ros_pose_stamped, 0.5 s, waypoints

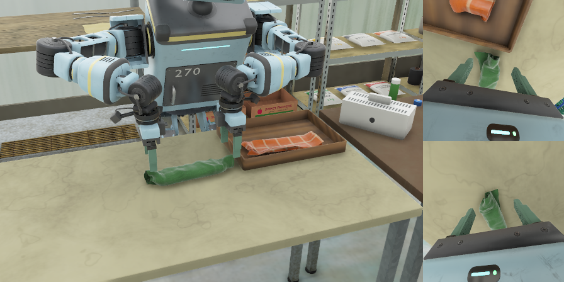R 517 -263 76, 0 1 -100, -100 2 0, 86. L 515 -24 77, 0 0 -100, 100 7 0, 85. Base. Camera 1639 -414 757, -84 25 -49, 28 96 0
right_pose: {position: {x: 0.5170, y: -0.2631, z: 0.0759}, orientation: {x: -0.699, y: 0.715, z: 0.003, w: 0.002}}
right_gripper: {position: 0.0855}
left_pose: {position: {x: 0.5148, y: -0.0240, z: 0.0770}, orientation: {x: -0.683, y: -0.730, z: 0.000, w: 0.001}}
left_gripper: {position: 0.0850}
base: {forward: 0.0000, left: 0.0000, turn_left: 0.000}

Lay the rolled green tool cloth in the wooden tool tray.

right_pose: {position: {x: 0.5194, y: -0.2728, z: 0.0754}, orientation: {x: -0.717, y: 0.697, z: 0.003, w: 0.001}}
left_pose: {position: {x: 0.5173, y: -0.0335, z: 0.0760}, orientation: {x: -0.702, y: -0.712, z: 0.004, w: -0.001}}
